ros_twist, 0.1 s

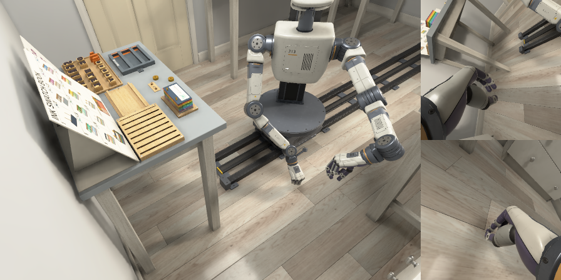R 424 90 40, 0 0 -100, 81 59 0, 0, tips 15 39 124, 17 51 126, 7 44 68, -10 41 60, -21 41 54. L 731 168 538, 27 -17 -95, 23 97 -11, 13, tips 15 -33 125, 24 -60 125, 7 -61 126, -10 -40 66, -21 -39 60. Base. Camera 1471 -110 1467, -66 -20 -72, -23 97 -6

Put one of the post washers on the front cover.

right_twist: {linear: {x: -0.001, y: 0.005, z: 0.009}, angular: {x: 0.00, y: 0.00, z: 0.00}}
right_gripper: {position: 0.000}
right_thumb: {thumb_x: 0.000, thumb_y: 0.000, thumb_z: 0.000}
right_index: {index_x: 0.000, index_y: 0.000, index_z: 0.000}
right_middle: {middle_x: 0.000, middle_y: 0.000, middle_z: 0.000}
right_ring: {ring_x: 0.000, ring_y: 0.000, ring_z: 0.000}
right_little: {little_x: 0.000, little_y: 0.000, little_z: 0.000}
left_twist: {linear: {x: 0.000, y: 0.000, z: 0.000}, angular: {x: 0.00, y: 0.00, z: 0.00}}
left_gripper: {position: 0.014}
left_thumb: {thumb_x: 0.000, thumb_y: 0.000, thumb_z: 0.000}
left_index: {index_x: 0.000, index_y: 0.000, index_z: 0.000}
left_middle: {middle_x: 0.000, middle_y: 0.000, middle_z: 0.000}
left_ring: {ring_x: 0.000, ring_y: 0.000, ring_z: 0.000}
left_little: {little_x: 0.000, little_y: 0.000, little_z: 0.000}
cmd_vel: {linear: {x: 0.000, y: 0.000}, angular: {z: 0.00}}
